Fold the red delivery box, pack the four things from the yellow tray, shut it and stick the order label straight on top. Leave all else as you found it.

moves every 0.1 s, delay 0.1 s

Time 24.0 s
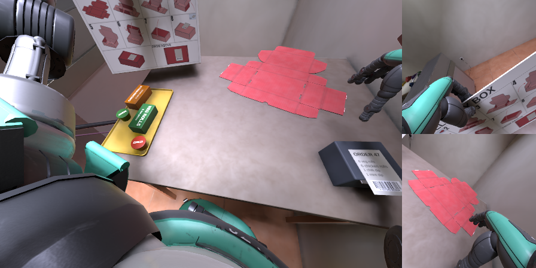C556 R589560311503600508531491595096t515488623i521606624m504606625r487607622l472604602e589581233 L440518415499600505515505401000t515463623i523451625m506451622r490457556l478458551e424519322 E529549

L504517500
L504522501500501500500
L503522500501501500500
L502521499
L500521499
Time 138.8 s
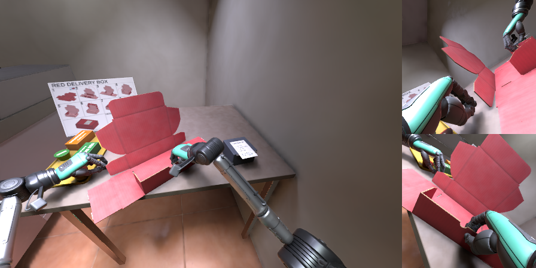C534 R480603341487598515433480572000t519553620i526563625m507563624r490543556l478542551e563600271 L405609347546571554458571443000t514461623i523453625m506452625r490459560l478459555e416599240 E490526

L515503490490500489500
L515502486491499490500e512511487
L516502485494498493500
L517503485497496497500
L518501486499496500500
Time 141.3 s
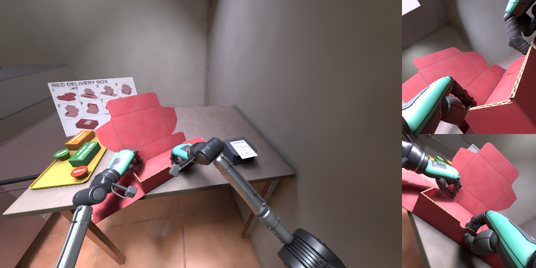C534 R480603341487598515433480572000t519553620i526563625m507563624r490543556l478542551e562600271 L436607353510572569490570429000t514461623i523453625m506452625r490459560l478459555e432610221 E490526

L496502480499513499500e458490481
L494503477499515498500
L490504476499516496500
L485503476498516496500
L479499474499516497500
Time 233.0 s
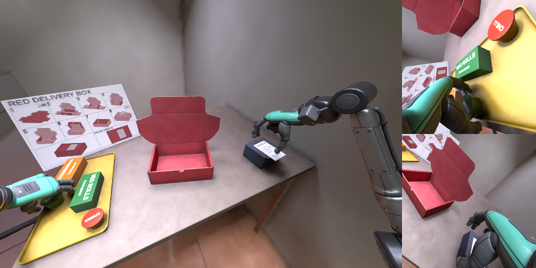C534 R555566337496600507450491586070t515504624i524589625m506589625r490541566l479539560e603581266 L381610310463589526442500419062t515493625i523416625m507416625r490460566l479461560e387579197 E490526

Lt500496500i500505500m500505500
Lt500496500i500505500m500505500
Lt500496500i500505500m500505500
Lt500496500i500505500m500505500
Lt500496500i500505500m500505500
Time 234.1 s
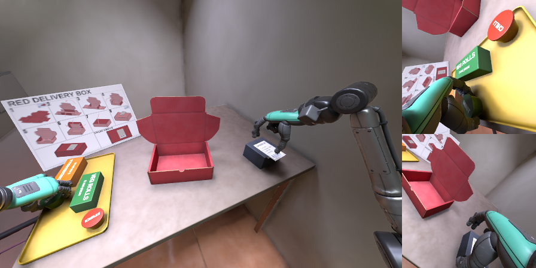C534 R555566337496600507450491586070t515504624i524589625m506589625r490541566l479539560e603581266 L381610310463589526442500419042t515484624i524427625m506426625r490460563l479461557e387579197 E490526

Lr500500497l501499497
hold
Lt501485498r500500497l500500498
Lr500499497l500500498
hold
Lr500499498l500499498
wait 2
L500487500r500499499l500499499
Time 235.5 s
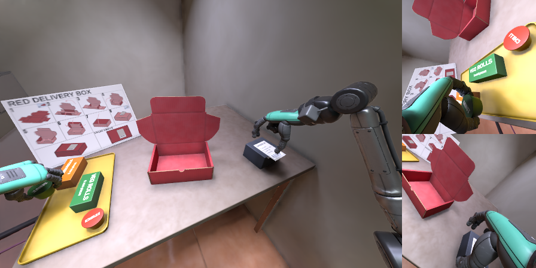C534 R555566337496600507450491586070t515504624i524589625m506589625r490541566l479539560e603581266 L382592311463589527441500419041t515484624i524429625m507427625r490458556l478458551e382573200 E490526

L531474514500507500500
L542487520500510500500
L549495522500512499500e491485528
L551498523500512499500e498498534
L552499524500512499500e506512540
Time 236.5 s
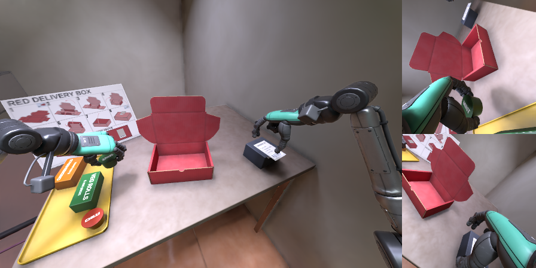C535 R555566337496600507450491586070t515504624i524589625m506589625r490541566l479539560e603581266 L431583333476589539415500448041t515484624i524428625m507427625r490458556l478458551e386574236 E490526

L552498524500512499500
L552498524501512500500
L553498524501513500500
L552498524501513499500
L552498524500512499500
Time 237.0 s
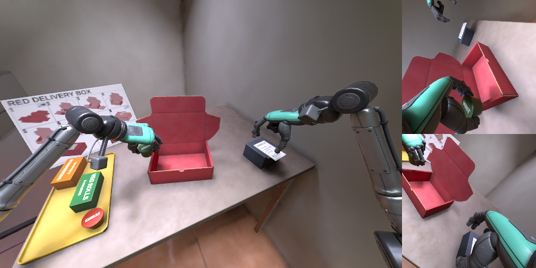C535 R555566337496600507450491586070t515504624i524589625m506589625r490541566l479539560e603581266 L458583346485589543405500468041t515484624i524428625m507427625r490458556l478458551e401576257 E490526

L552498523500512499500
L552497524501513499500
L548498522501512499500
L531499514501507500500
L512499505
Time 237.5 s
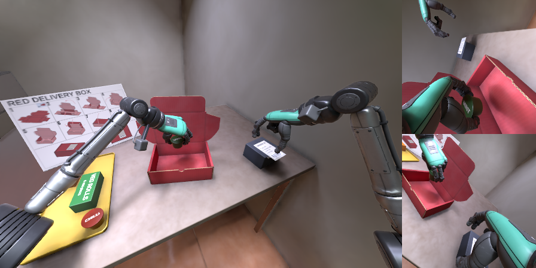C535 R555566337496600507450491586070t515504624i524589625m506589625r490541566l479539560e603581266 L482582356494589545401499487041t515484624i524428625m507427625r490458556l478458551e418572272 E490526

hold
hold
L498500500500500499500
L499502501
L499513506
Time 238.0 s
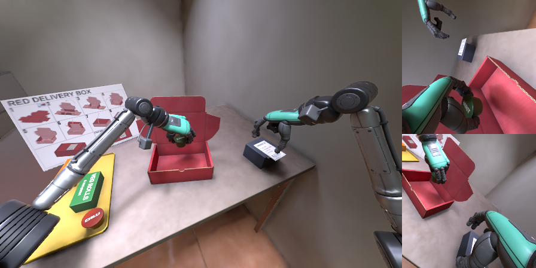C535 R555566337496600507450491586070t515504624i524589625m506589625r490541566l479539560e603581266 L482582357494589545401500487041t515484624i524428625m507427625r490458556l478458551e418572272 E490526

L499524510
L499531512
L499531511
L499529508
L499527505
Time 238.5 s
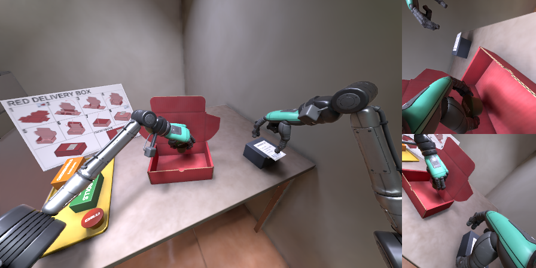C535 R555566337496600507450491586070t515504624i524589625m506589625r490541566l479539560e603581266 L482596362494589545401500487041t515484624i524428625m507427625r490458556l478458551e421576270 E490526

L500525503
L500522502
L500518501
L500514501
L500511500
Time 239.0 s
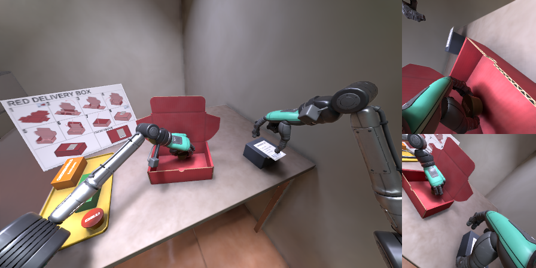C535 R555566337496600507450491586070t515504624i524589625m506589625r490541566l479539560e603581266 L482607363494589545401500487041t515484624i524428625m507427625r490458556l478458551e422579269 E490526

L500509499
hold
L500501500
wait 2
L499499500t501488498i499505499m499506498
Lt500496500i500502500m500502500
L498499500t500501500i500499500m500499500
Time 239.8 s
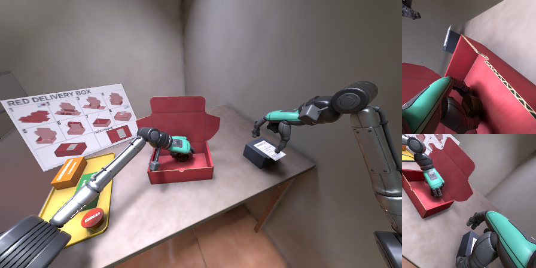C535 R555566337496600507450491586070t515504624i524589625m506589625r490541566l479539560e603581266 L481610363494589545401500487041t515484624i523428625m506427625r490458556l478458551e422580268 E490526

L498500499t500501500i500499500
Lt500501500i500498500m500498500
L499499499t500502500i500498500m500498500
L500495500t500505500i500493500m500493500r500501501l500501501
L500490499t500510500i500488500m500488500r501503503l500500503
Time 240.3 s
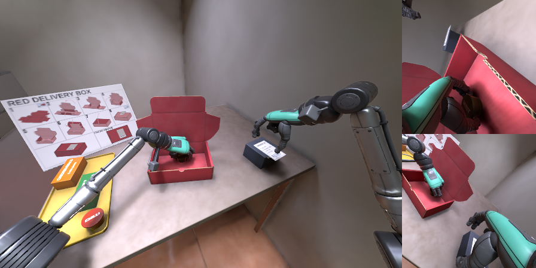C535 R555566337496600507450491586070t515504624i524589625m506589625r490541566l479539560e603581266 L481610363494589545401500487047t515487625i524425625m507424626r490458556l478458551e422580268 E490526

L500486498t500507500i500489500r500502506l501502505
L500483497t500503500l501501503
L501480495r500500503
L501476493i500499500r500500502l501501503
L502471490r500500502
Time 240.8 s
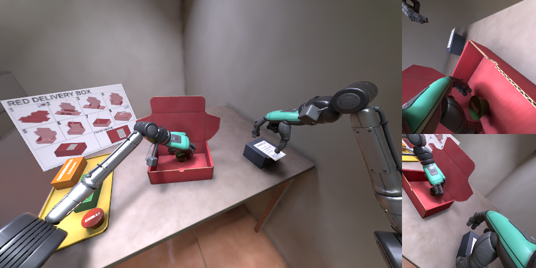C535 R555566337495600507450491586070t515504624i524589625m506589625r490541566l479539560e603581266 L481601362494589545401500487066t515494625i524413625m507413626r490460562l479460556e420578269 E490526

L503466487r500500502
L504463484r500500502l500500502
L503464484r500500502
L502476489
L501491496
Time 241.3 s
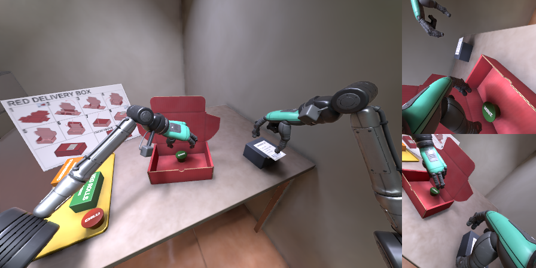C534 R555566337495600507450491586070t515504624i524589625m506589625r490541566l479539560e603581266 L483584355494589546401500487066t515494625i524413626m507413626r490460565l479461559e417574270 E490526

hold
hold
L485501485498494499500t500503500i500496500m500496500
L470501470495488498500t500505500i500495500m500495500
L461502461494485497500
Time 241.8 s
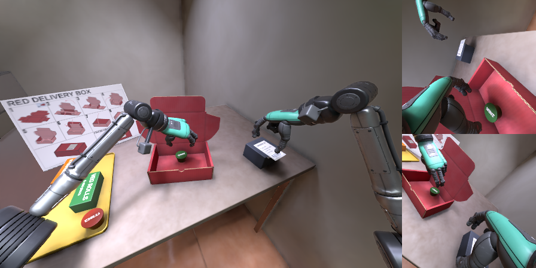C535 R555566337495600507450491586070t515504624i524589625m506589625r490541566l479539560e603581266 L479584350493590543402501482070t515495625i524411626m507411626r490460566l479461560e412576265 E490526

L461502462494485497500
L462503462494484497500
L462503463494484497500
L462503462494484497500
L461503462494485497500
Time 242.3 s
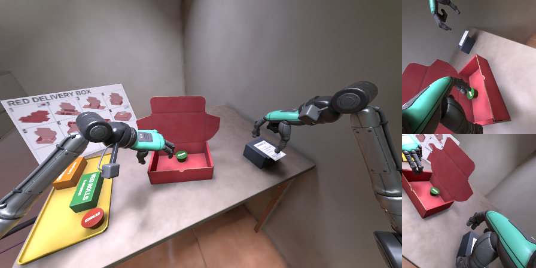C535 R555566337495600507450491586070t515504624i524589625m506589625r490541566l479539560e603581266 L459585331488594532410504456076t515499625i524408626m507408626r490460566l479461560e396580247 E490526

L461503462494485497500
L461503463493484497500
L462503463493484497500
L461503462494484497500
L461503462494485497500e480477444
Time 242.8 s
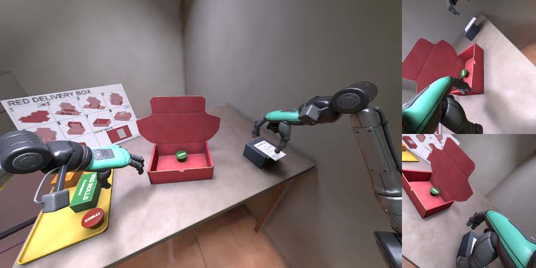C535 R555566337495600507450491586070t515504624i524589625m506589625r490541566l479539560e603581266 L442587313487597520424503435076t515499625i524408626m507408626r490460566l479461560e385576228 E490526

L463504463494485497500e489481446
L471514471495488498500
L479523480496492499500
L488519489497496499500
hold
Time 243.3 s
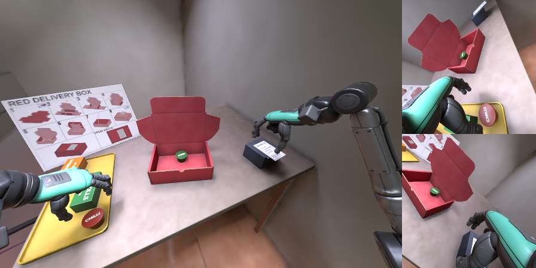C534 R555566337495600507450491586070t515504624i524589625m506589625r490541566l479539560e603581266 L425594297489599509441501419076t515499625i524408626m507408626r490460566l479461560e382573201 E490526

hold
hold
L500509499500499501500
L500519498
L500521498
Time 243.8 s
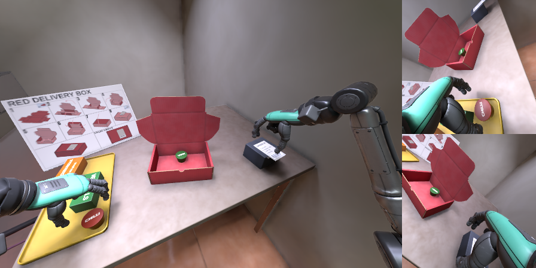C534 R555566337495600507450491586070t515504624i524589625m506589625r490541566l479539560e603581266 L424597296489599508442500418076t515499625i524408626m507408626r490460566l479461560e383574199 E490526

L500518499
L500516499
L500516500
L500516500
L500515500
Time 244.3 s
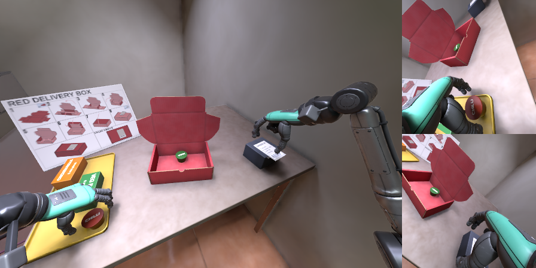C534 R555566337496600507450491586070t515504624i524589625m506589625r490541566l479539560e603581266 L424606296488599508442500418076t515499625i524408626m507408626r490460566l479461560e385576197 E490526

L500509500
L500504500
L500500500
hold
Lt500498500i500502500m500502500
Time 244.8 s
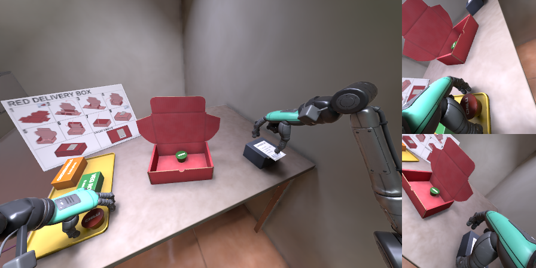C534 R555566337496600507450491586070t515504624i524589625m506589625r490541566l479539560e603581266 L424610296488599508442500418074t515498625i524409626m507409626r490460566l479461560e386577196 E490526

Lt500496500i500504500m500505500
Li500504500
Lt500496500i500504500m500500499
Lt500496500i500504500m500499500
Li500505500
Lt500496500i500505500
Lt500496500i500505500
Li500505500
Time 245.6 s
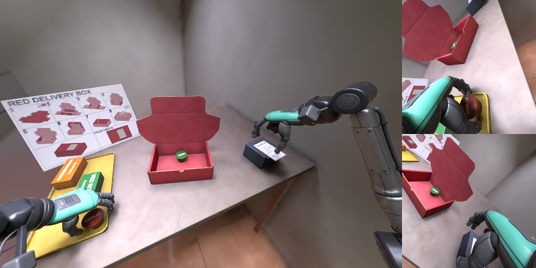C534 R555566337496600507450491586070t515504624i524589625m506589625r490541566l479539560e603581266 L424610296488599508442500418064t515492625i524417625m507410626r490460566l479461560e386577196 E490526

Lt500496500i500505500
Li500505500
Lt500496500i500505500
Lt500497500i500505500
Lt500496500i500501500
hold
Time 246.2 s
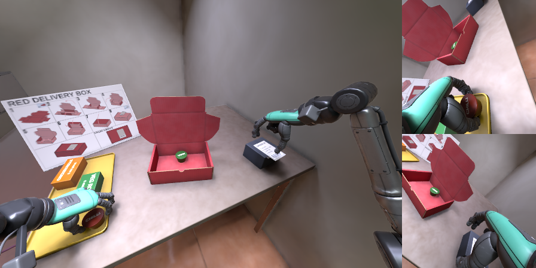C534 R555566337495600507450491586070t515504624i524589625m506589625r490541566l479539560e603581266 L424609296489599508442500418054t515485625i524423626m507410626r490460566l479461560e386577196 E490526

Lt500496500
hold
Lt500496500
Lt500499500i500502500m500501500
Lt500494499i499505500m500504500r500499499l500500499
Lt501489498i499508499m500506499r500500497l501500497
Lt501487497i499509498m500506499
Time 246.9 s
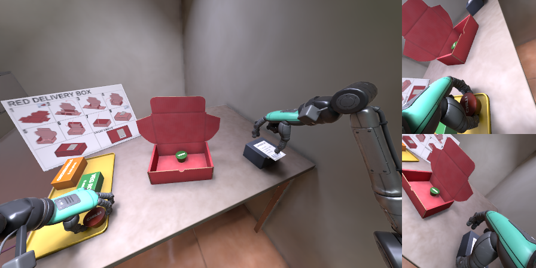C534 R555566337495600507450491586070t515504624i524589625m506589625r490541566l479539560e603581266 L424610296489599508442500418049t515481625i524422626m507412626r490460565l479461559e386577196 E490526

Lt501487497i499511498m500506499r500500497
Lt501488498r500500497l501500497
Li499513498m500503500
Lr500500497
Lr500499497l500500498
hold
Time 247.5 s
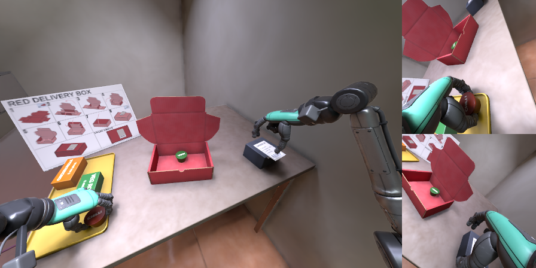C534 R555566337495600507450491586070t515504624i524589625m506589625r490541566l479539560e603581266 L424610296489599508442500418042t514478624i524422625m507418625r490460560l480461555e386577196 E490526

hold
Lt502488498r500499498l500499498
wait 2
L500488499m499502500r499499499l500499499
L500474499
L500461500
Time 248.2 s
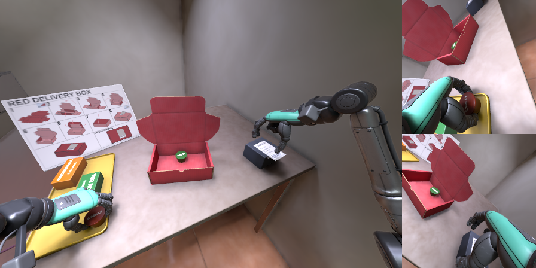C534 R555566337496600507450491586070t515504624i524589625m506589625r490541566l479539560e603581266 L424607296488599508442500418042t514478624i524423625m506419625r490458556l479459551e385576197 E490526

L502455501500501500500
L507455506500503500500
L514460511500506500500
L521474518500509500500e488481538
L526488523500511499500e502507545
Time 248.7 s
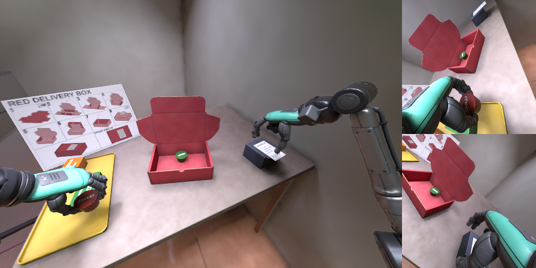C534 R555566337496600507450491586070t515504624i524589625m506589625r490541566l479539560e603581266 L428586299488599509438500422042t514478624i524423625m506419625r490458556l478459551e378566210 E490526

L533495528500513499500e514524553
L540497533500516499500e523526561
L544496536501518500500t503488497r500499499l500499500
L546497536501519500500
L546496536501519499500
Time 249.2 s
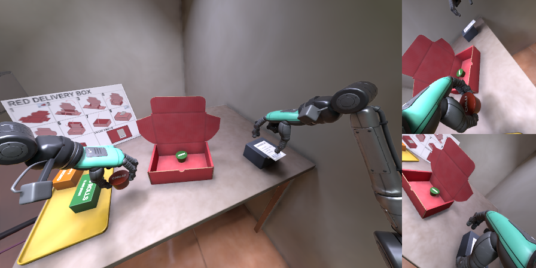C534 R555566337496600507450491586070t515504624i524589625m506589625r490541566l479539560e603581266 L447584314491599511419499441042t515478624i524423625m506419625r490458556l478458551e389576240 E490526

L546497537501519499500
L545497537501518499500
L545497537501518499500
L545497536501518499500
L545497536501518499500
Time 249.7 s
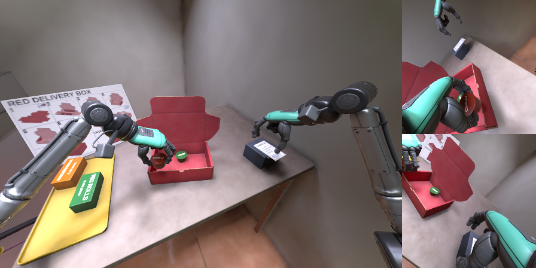C534 R555566337496600507450491586070t515504624i524589625m506589625r490541566l479539560e603581266 L471582333495599512404499471042t515478624i524423625m506419625r490457556l478458551e409573265 E490526

L536498530501515499500
L520499517501508499500
L505499505
hold
hold
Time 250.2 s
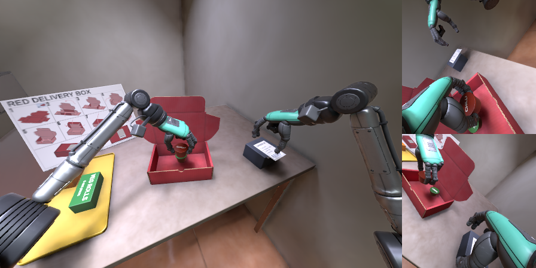C534 R555567337496600507450491586070t515504624i524589625m506589625r490541566l479539560e603581266 L483582343498599513401499488042t515478624i524423625m506419625r490457556l478458551e418569273 E490526

hold
L499513503
L499527505t501488498m501501499
L498534505
L499531503
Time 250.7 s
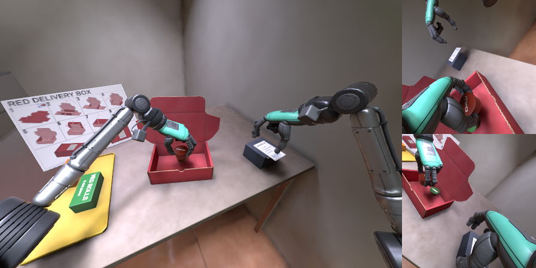C534 R555567337495600507450491586070t515504624i524589625m506589625r490541566l479539560e603581266 L482589344498599514401500487042t515478624i524423625m506419625r490457556l478458551e419573271 E490526

L499529500
L500528498
L500525498
L500521498
L500517498
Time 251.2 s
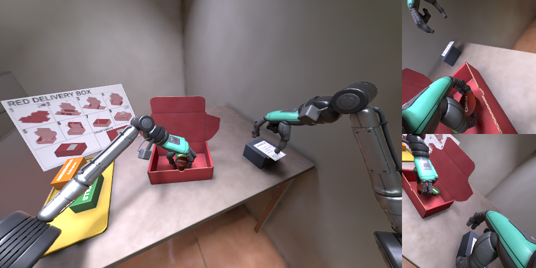C534 R555566337495600507450491586070t515504624i524589625m506589625r490541566l479539560e603581266 L482602344498599514401500487042t515478624i524423625m507419624r490457556l478458551e419577268 E490526

L500513499
L500511499
L500509499
L500505500
Lt503488498i498512498
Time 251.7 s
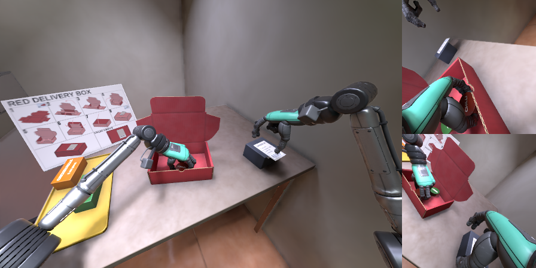C534 R555566337496600507450491586070t515504624i524589625m506589625r490541566l479539560e603581266 L482610344498599514401500487042t515478624i524423625m507419624r490457556l478458551e419580266 E490526

hold
hold
L501500500t501494499i499506499
L502500500t499500500i501500500m500499500
L503499500t499501500i500499500
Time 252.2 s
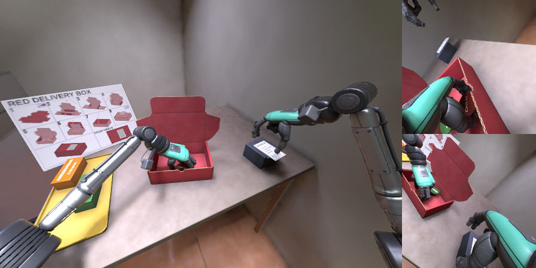C534 R555566337496600507450491586070t515504624i524589625m506589625r490541566l479539560e603581266 L482610344498599514401500487042t515479624i524423625m507419624r490457556l478458551e419580266 E490526

L503499500t500501500i500498500m500498500
L502499500t500501500i500498500m500497500
L501497500t500502500i500498500m500497500
L500491501t500512500i500492500m500491501r500501504l500501503
L500485501t500512500r500501503
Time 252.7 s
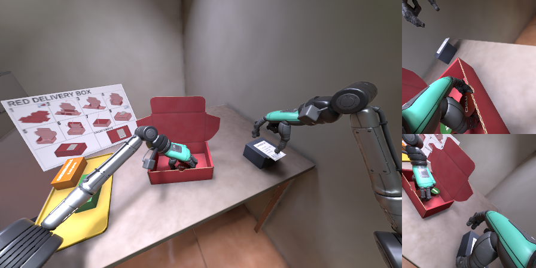C534 R555566337496600507450491586070t515504624i524589625m506589625r490541566l479539560e603581266 L483610344498599514401500487048t515481624i524420625m507416624r490457556l478458551e419580267 E490526

L500481501m500496501r500502507l501502506
L499478501m500501500r500501504l501501503
L499471501m500503500l500500503
L498464500m500503500r500500502l500500502
L498458500r500500502
